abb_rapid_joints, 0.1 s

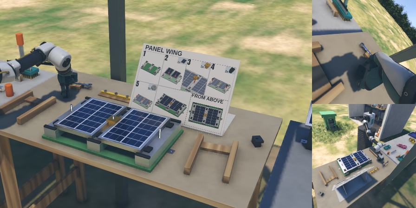R joints 57 29 39 37 -66 -37, 636 -486 33, 0 0 -100, 98 19 0, 35, tips 15 12 125, 15 81 125, 6 44 75, -10 40 66, -21 39 59. Torso joints 340. Base. Camera -864 -1152 811, 87 15 -47, 17 -98 2
MoveAbsJ [57.0,28.6,38.7,37.2,-65.6,-36.8], vmax, fine, tool0;
g_MoveTo 35.4;
Set_thumb [15.4,11.9,124.5];
Set_index [14.9,81.1,125.3];
Set_middle [6.2,43.6,74.6];
Set_ring [-9.8,40.0,66.3];
Set_little [-20.7,38.9,59.4];
Set_torso [340.3];
Set_base [0.0,0.0,0.0];

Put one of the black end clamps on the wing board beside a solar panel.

MoveAbsJ [57.0,28.5,37.8,37.3,-64.8,-37.2], vmax, fine, tool0;
g_MoveTo 28.1;
Set_thumb [15.4,16.9,124.5];
Set_index [14.9,76.1,125.3];
Set_middle [6.4,43.7,74.0];
Set_ring [-9.9,40.1,65.8];
Set_little [-20.7,38.9,59.0];
Set_base [0.1,-0.1,0.0];
